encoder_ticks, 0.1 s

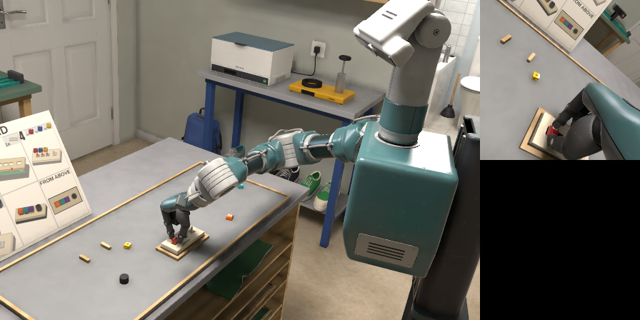R joints 58 35 -74 117 26 -97 87, 509 -59 50, 1 0 -100, 96 -28 1, 5, tips 15 29 125, 16 53 126, 6 45 65, -10 41 59, -22 41 53. Torso joints 660. Base. Camera 90 878 762, 25 -87 -43, -95 -31 8
2703,2451,1200,3379,2349,939,3042,5,15,29,125,16,53,126,6,45,65,-10,41,59,-22,41,53,660,0,0,2048

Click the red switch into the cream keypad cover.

2702,2445,1203,3371,2346,928,3055,0,16,39,123,17,46,124,6,45,65,-11,42,59,-21,40,53,660,0,0,2048
